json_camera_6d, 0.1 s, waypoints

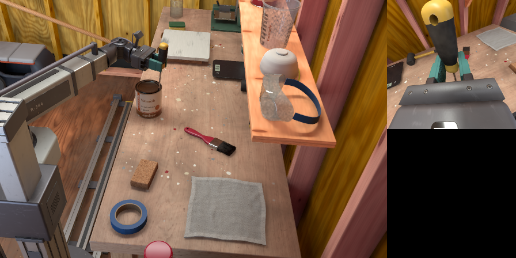R -121 -244 1405, 90 37 -21, -40 57 -72, 28. Camera 957, 6 -77 -64
{"arm": {"position": [-0.121, -0.244, 1.405], "rotation": [0.151, -0.735, -0.661, -0.401, 0.565, -0.721], "gripper": 0.028}}

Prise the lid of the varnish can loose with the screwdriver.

{"arm": {"position": [-0.106, -0.233, 1.401], "rotation": [0.144, -0.739, -0.659, -0.402, 0.565, -0.721], "gripper": 0.027}}
